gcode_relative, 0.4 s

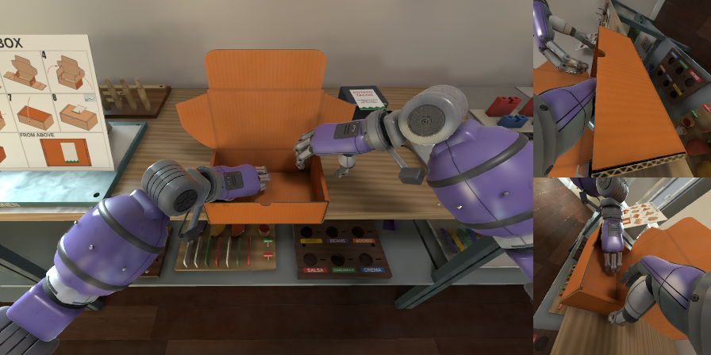R 523 -112 939, 29 4 -96, 28 95 13, 63, tips 15 8 124, 21 86 125, 4 85 125, -12 86 121. L 536 57 854, 60 8 -80, -22 97 -6, 75, tips 8 -2 124, 18 -93 125, 4 -92 125, -12 -94 122. Base. Head 0 48. Camera 167 0 1301, 67 0 -74, 0 -100 0

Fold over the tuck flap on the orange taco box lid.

T1 G91 G1 X-40.0 Y32.3 Z98.4 A18.2 B5.9 C-9.5 S62.1
T2 G91 G1 X0.0 Y0.0 Z0.0 A0.0 B0.0 C0.0 S74.8
T2 M100 (thumb) 0.0 2.2 0.2
T2 M100 (index) 0.0 -0.9 0.2
